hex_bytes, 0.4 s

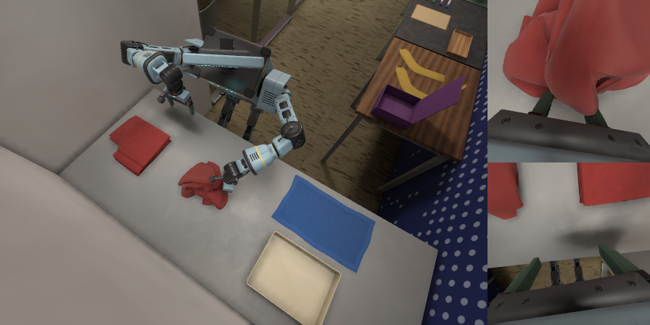R -274 891 714, 0 100 0, -89 0 45, 110. L -57 1106 379, -21 98 0, 2 1 100, 49. Base. Camera 1907, 3 90 43, 100 -4 0

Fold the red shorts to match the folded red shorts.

8008008008008008000007FB7FF83E8008008008D3800800800
